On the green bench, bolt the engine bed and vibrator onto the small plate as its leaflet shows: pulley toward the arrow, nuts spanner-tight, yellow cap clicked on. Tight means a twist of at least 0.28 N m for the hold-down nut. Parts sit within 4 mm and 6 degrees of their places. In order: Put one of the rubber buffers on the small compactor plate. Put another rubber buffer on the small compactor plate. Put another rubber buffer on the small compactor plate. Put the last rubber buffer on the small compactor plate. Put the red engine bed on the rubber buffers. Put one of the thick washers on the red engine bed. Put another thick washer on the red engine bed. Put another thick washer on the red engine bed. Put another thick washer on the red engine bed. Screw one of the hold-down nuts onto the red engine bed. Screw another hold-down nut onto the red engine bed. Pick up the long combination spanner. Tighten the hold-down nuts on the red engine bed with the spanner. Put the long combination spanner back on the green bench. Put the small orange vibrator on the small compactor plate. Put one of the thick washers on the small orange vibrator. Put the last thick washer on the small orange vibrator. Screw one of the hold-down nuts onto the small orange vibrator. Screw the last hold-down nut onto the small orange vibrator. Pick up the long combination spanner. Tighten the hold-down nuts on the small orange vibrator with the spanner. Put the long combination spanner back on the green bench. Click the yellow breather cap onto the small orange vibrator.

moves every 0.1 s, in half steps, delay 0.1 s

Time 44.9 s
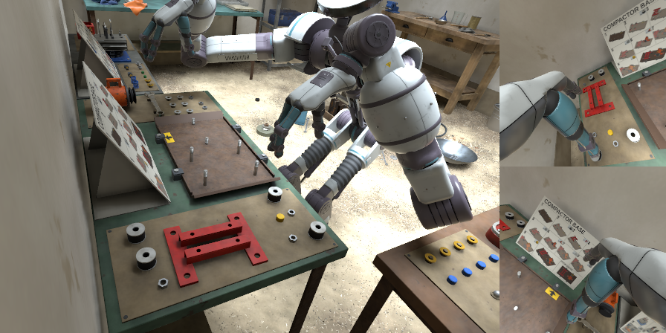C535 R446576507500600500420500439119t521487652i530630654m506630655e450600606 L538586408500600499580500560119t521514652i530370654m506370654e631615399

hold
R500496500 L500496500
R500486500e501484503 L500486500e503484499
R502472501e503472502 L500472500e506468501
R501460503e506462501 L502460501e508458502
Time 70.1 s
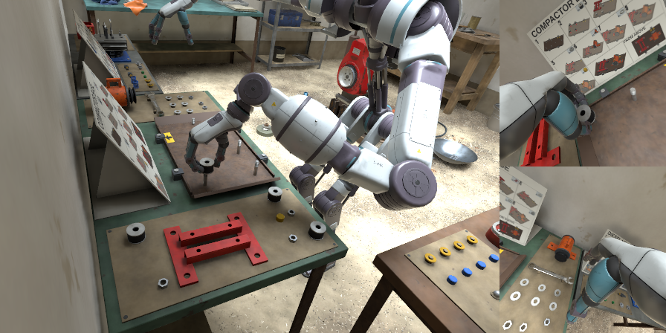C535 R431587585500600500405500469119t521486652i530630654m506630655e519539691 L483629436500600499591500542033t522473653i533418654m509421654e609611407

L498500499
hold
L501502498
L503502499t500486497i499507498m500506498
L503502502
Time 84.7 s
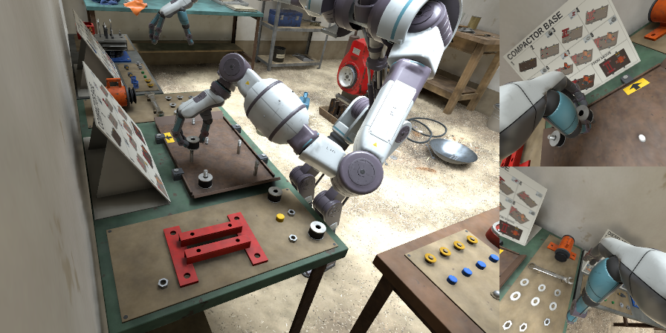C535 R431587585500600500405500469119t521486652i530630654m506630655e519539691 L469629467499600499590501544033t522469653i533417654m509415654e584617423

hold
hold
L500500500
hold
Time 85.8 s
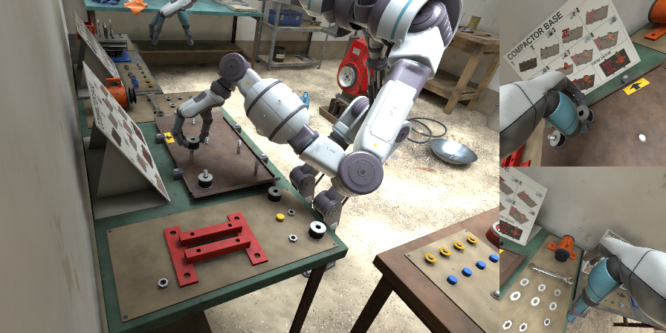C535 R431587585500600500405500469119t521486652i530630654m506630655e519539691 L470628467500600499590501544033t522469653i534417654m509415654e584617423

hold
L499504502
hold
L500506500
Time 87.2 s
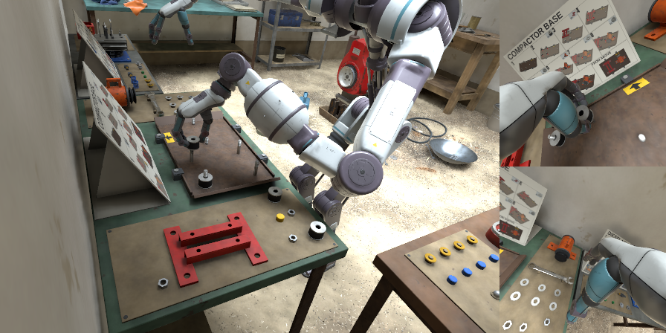C535 R431587585500600500405500469119t521486652i530630654m506630655e519539691 L470628467500600499590501544033t521469653i533417654m509415654e584617423

L501484498
L503490495
L506496490
L507498483
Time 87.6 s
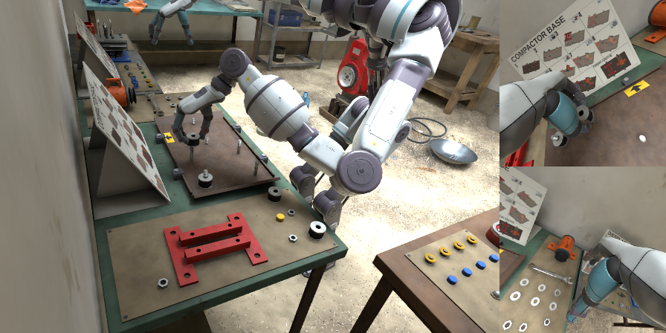C535 R431587585500600500405500469119t521486652i530630654m506630655e519539691 L470625466499600499590501544033t521469653i533417654m509415654e583616423

L509500480
L509500480
L507500483
L505498491
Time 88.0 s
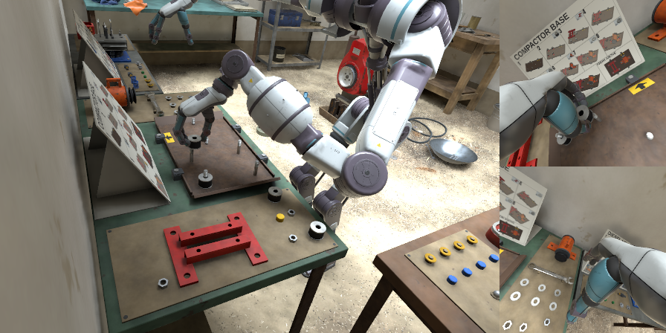C535 R431587585500600500405500469119t521486652i530630654m506630655e519539691 L471625462500600499590501544033t521469653i533417654m509415654e586616420

hold
hold
hold
L499500502
L497500505
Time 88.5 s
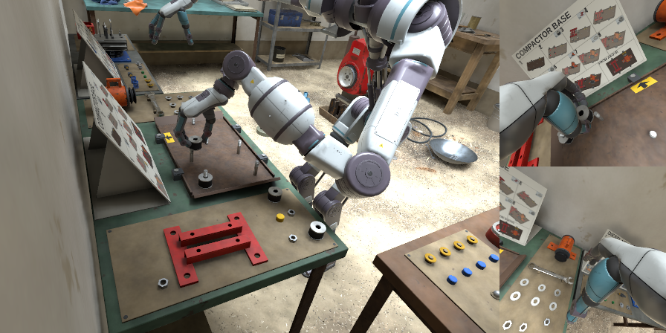C535 R431587585500600500405500469119t521486652i530630654m506630655e519539691 L472625461500600499590501544033t521469653i533417654m509415654e587616420

L495498509
L494498510
L494500510
L494502510
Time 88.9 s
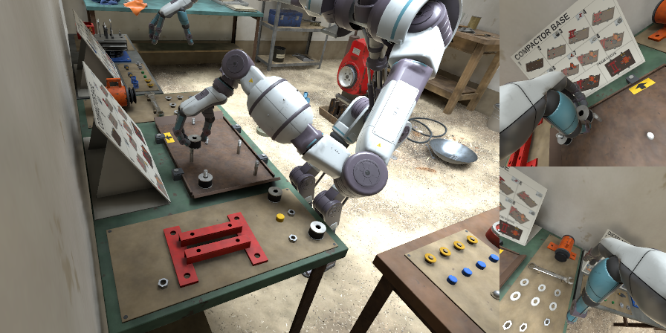C535 R431587585500600500405500469119t521486652i530630654m506630655e519539691 L471625463500600499590501544033t521469653i533417654m509415654e586616421

L494502510
L496502511
L497502510
L497502510
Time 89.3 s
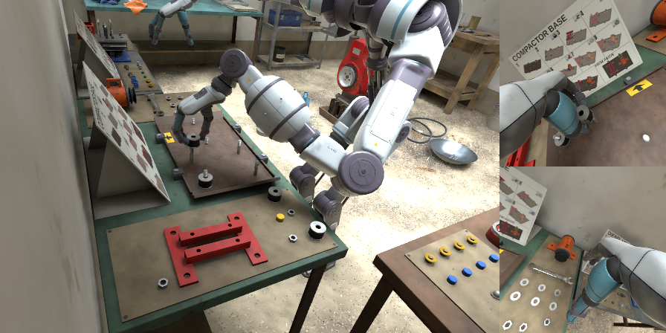C535 R431587585500600500405500469119t521486652i530630654m506630655e519539691 L470625465500600499590501544033t521469653i533417654m509415654e584616422

L496504507
L498504503
L500506500
L501506498
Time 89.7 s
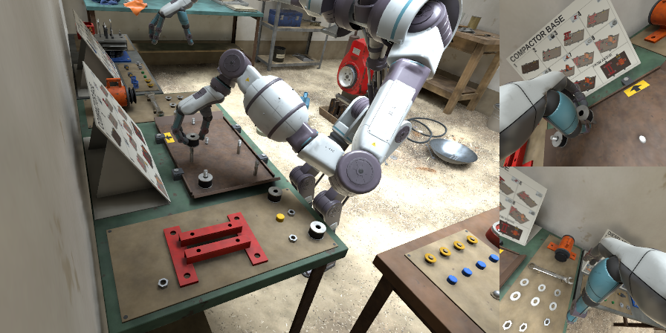C535 R431587585500600500405500469119t521486652i530630654m506630655e519539691 L469626467500600499590501544033t521469653i533417654m509415654e583617423

L501508498
L500508500
L500510500
L500510500e505498496
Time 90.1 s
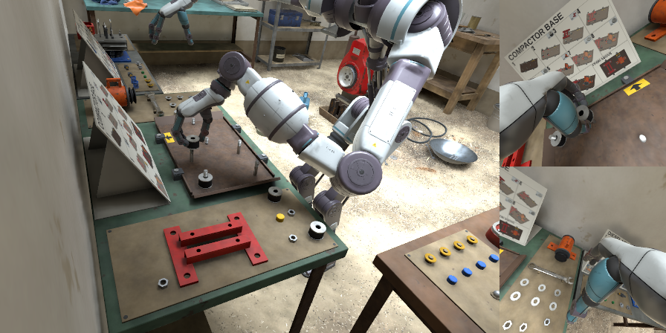C535 R431587585500600500405500469119t521486652i530630654m506630655e519539691 L469628467500600499590501544033t521469653i533417654m509415654e584617424

L500508500
L500498500
hold
hold
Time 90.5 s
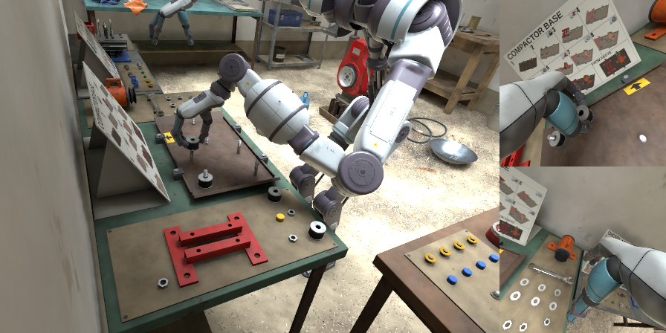C535 R431587585500600500405500469119t521486652i530630654m506630655e519539691 L469629466499600499590501544033t521469653i534417654m509415654e584617423

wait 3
L500500500
hold
L500502500
L501502498
hold
